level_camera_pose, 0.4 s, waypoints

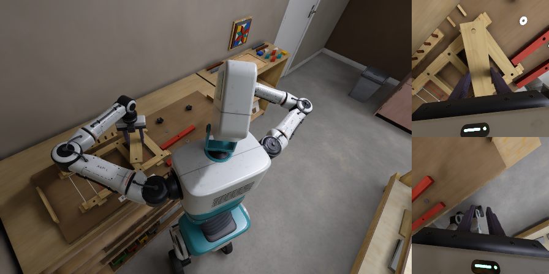R 246 828 832, 0 100 0, 100 0 2, 35. L -272 870 677, 0 100 1, 97 0 23, 57. Base. Camera 984, 8 76 65, 99 -11 0
R562707458500600500600500502035 L432717419500600501597500523057 B500500500

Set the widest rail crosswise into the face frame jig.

L406718392500600500587500549047
